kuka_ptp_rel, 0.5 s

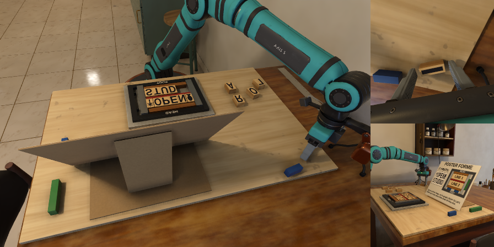R joints -40 31 69 0 79 -7, 747 581 40, 0 0 -100, -73 68 0, 64. Camera 1215 202 593, -70 -2 -71, -6 100 3

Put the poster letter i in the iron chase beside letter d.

PTP_REL {A1 -0.01, A2 -0.11, A3 -0.68, A4 -0.01, A5 0.87, A6 0.01}
GRIP(31.7)
